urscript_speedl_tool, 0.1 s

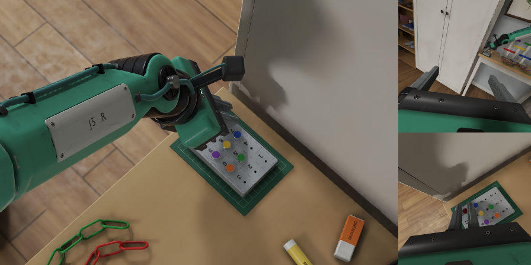R 64 841 398, 53 82 23, 39 1 -92, 12. L -473 732 889, 91 15 -38, -37 -13 -92, 110. Camera 886, 3 91 40, 100 -3 0

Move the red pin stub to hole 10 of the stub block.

speedl(in_tool([-0.009, -0.003, 0.009, 0.00, 0.00, 0.00]), a=5) # right
rq_move(234) # right
speedl(in_tool([0.000, 0.000, 0.000, 0.00, 0.00, 0.00]), a=5) # left
rq_move(0) # left
